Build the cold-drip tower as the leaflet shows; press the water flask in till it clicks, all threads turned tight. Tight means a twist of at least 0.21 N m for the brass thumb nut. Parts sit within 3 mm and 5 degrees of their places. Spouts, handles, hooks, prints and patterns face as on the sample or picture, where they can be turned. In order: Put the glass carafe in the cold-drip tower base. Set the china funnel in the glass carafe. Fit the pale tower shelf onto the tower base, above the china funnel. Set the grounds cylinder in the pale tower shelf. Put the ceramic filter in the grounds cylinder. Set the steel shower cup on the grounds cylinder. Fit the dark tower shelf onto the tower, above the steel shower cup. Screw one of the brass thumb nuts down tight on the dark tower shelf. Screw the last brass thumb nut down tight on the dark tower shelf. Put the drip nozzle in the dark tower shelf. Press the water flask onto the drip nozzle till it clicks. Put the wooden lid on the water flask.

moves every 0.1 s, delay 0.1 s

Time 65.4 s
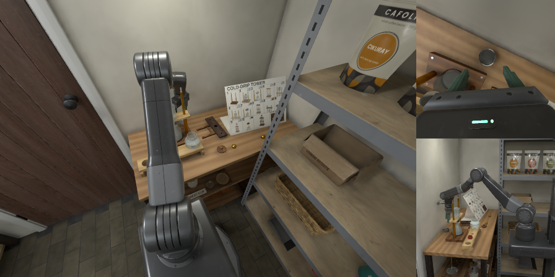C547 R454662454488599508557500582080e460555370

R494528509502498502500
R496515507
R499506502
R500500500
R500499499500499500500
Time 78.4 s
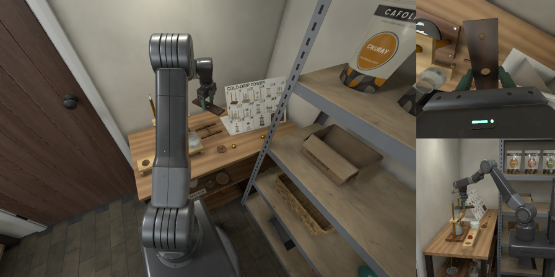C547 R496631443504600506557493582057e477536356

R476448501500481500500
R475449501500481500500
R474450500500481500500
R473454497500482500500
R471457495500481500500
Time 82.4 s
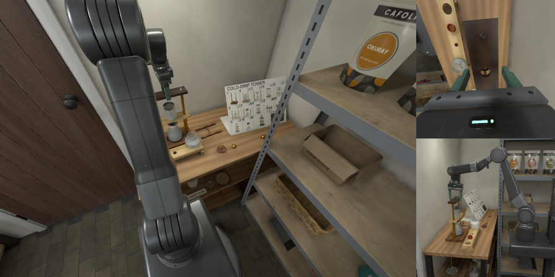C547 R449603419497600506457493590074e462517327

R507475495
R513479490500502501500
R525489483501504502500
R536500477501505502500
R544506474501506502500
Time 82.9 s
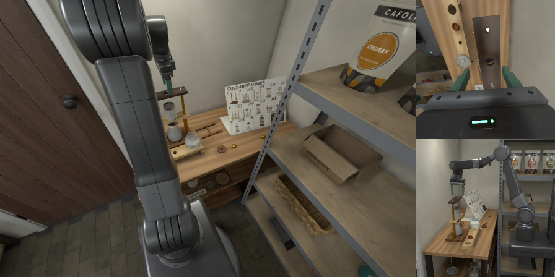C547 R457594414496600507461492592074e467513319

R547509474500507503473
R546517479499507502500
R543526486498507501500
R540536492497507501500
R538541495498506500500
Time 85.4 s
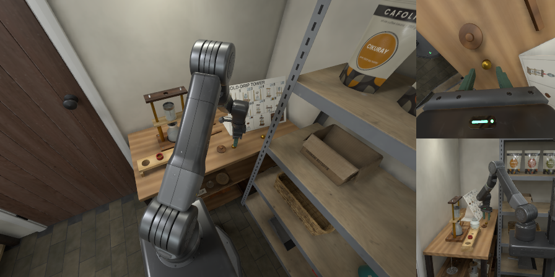C547 R538672404500600500508500600047e503542357

R500512501
R500517501
R500518501
R499516499
R499513499501500500500
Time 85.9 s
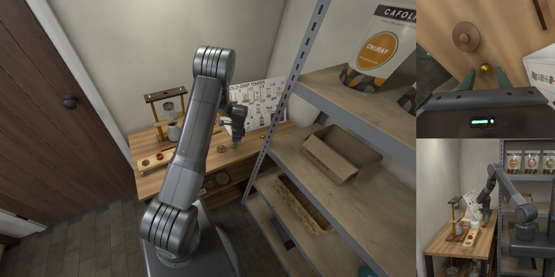C547 R538680405500600500508500600047e504547361

R499507499
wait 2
R500499499500500500460
R500499499500500500460
R500499499500500500460
hold
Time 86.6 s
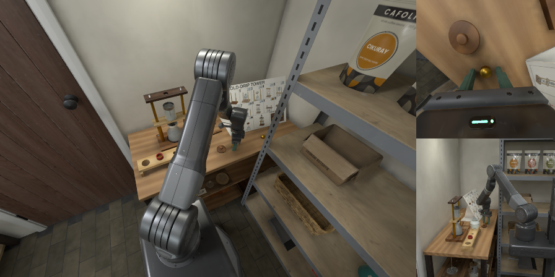C547 R538682405500600500508500600040e505548362

R500499499500500500460
hold
hold
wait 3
R499488499
R498476499500499500500
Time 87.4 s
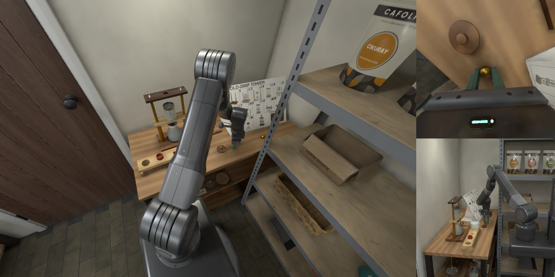C547 R538681405500600500508500600027e504547361

R489465498500495500500
R480459497500489500500
R471459495500484500500
R467464495500482500500
R465468495500481500500
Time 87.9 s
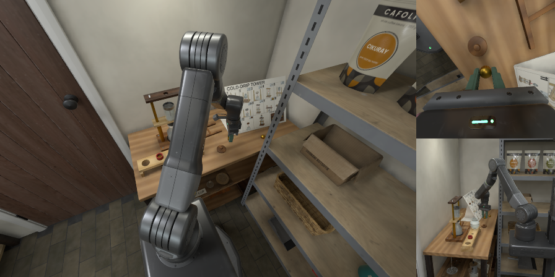C547 R527662403500600500487500599027e495533351

R464469496500481500500
R464470497500481500500
R464470497500481501500
R464468497500481501500
R463467497500481500500
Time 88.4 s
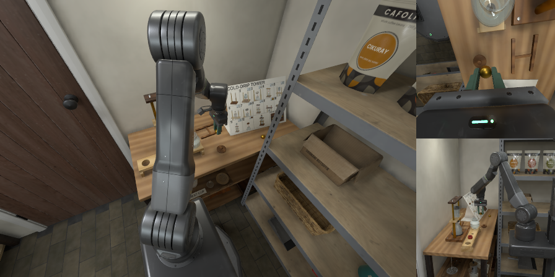C547 R508645402500600500453500588027e483523339

R463466498500481500500
R463465499500481500500
R463465499500481501500
R463465498500481501500
R464465498500481500500
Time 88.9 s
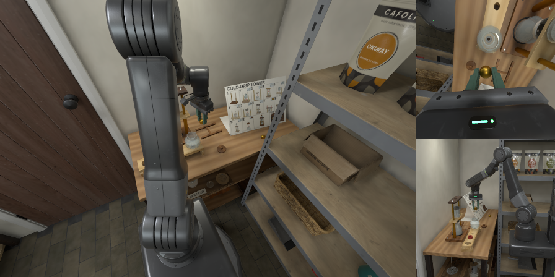C547 R488627401500600500425500567027e474516326

R464465498500481500500
R463465499500481500500
R463466499500481501500
R463467499500481501500
R463468500500481500500
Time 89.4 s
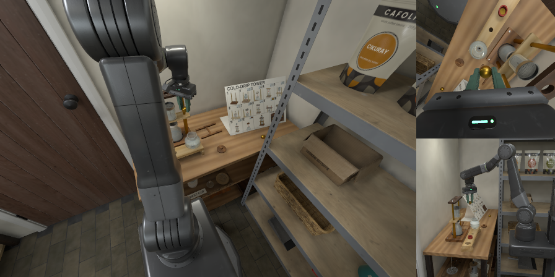C547 R468609401500600500407500536027e469512317

R462469501500481500500
R461470504500481500500
R460473507500481501500
R458476510500481501500
R456482515500481500500
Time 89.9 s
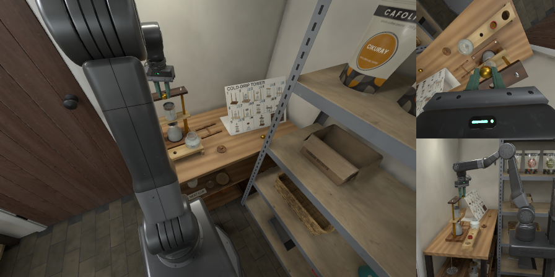C547 R447594404500600500400500501027e463512316

R457488518500483500500
R466498516500487500500
R479506510500492501500
R491506504500496501500
hold
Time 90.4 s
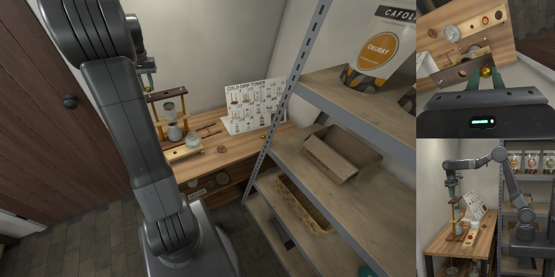C547 R432594411500600500402500480027e456516323

R500499499
hold
R500500499
R501504499
R502508499500500499500
R502509499
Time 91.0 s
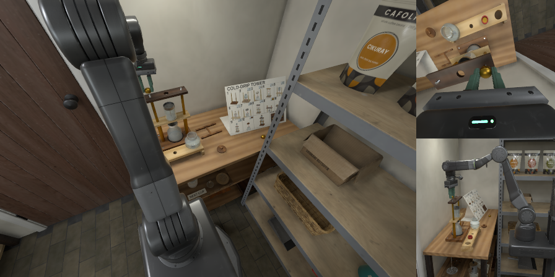C547 R432595411500600500402500480027e456517324

R500507499
R500505499
R500504499
R501502499
hold
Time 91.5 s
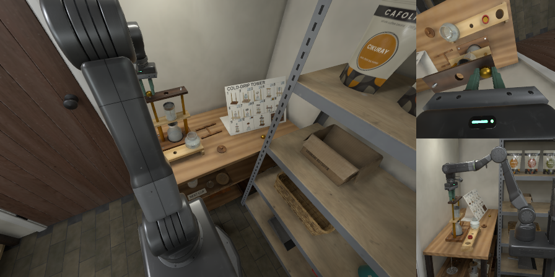C547 R432599411501600500402500480027e455517324

hold
R500499499
hold
R500501499
R500503499500504500500
R500502499501522500500
R500500500501542500500
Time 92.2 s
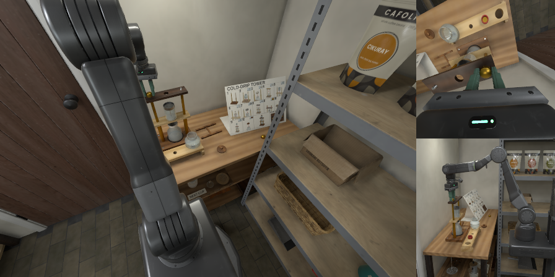C547 R432599411500600500400500493027e455517324

R500500500500552500500
R500500499500554500500
R500500499500555500500
R501500499500555500500
R501500499500554500500
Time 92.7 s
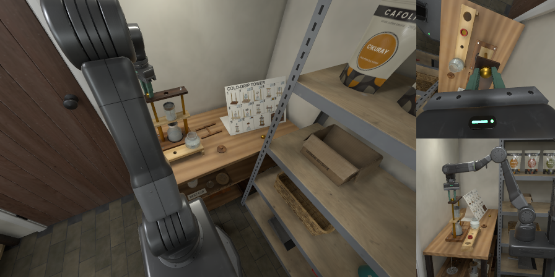C547 R432599411500600500439500579027e455517325

R501500499500554500500
R501500499500555500500
R501500499500555500500
R501500499500554500500
R501500499500554500500
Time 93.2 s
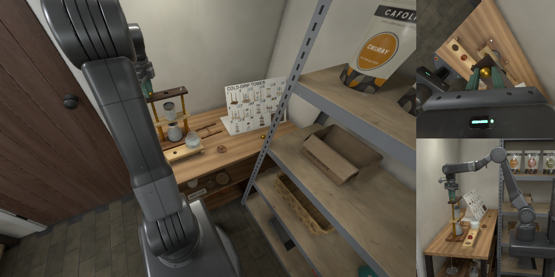C547 R432599411500600500534500594027e455517325

R501500499500555500500
R501500499500555500500
R500500498500554500500
R500500498500554500500
R500500498500555500500
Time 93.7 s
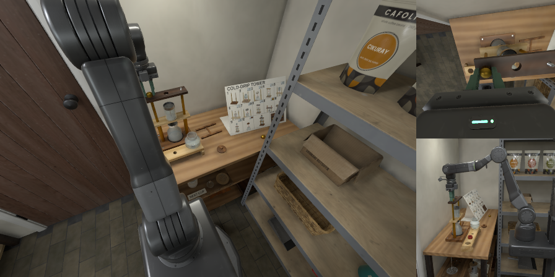C547 R432600411499600500597500522027e455517324

R500500498500555500500
R500500498500554500500
R500500498500554500500
R500500498500554500500
R500500498500554500500
